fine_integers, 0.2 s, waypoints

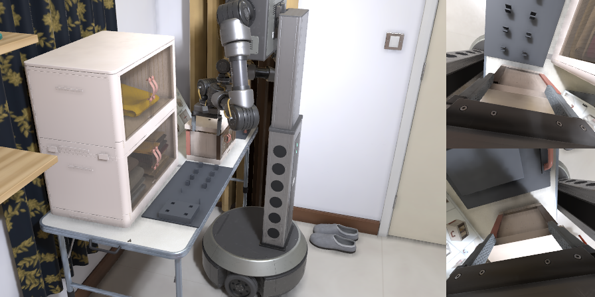R 242 -122 180, -1 20 -98, -100 -3 0, 110. L 215 167 174, 3 2 -100, 100 3 4, 107. Base. Camera -463 1918 1006, 29 -85 -44, -94 -33 2
24224,-12212,18011,-21444,20882,2267,11000,21495,16745,17415,21836,22437,620,10716,0,0,0

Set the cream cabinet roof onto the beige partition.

24121,-11271,18193,-21183,20783,2560,11000,21464,15865,17551,21846,22191,466,10700,66,0,81
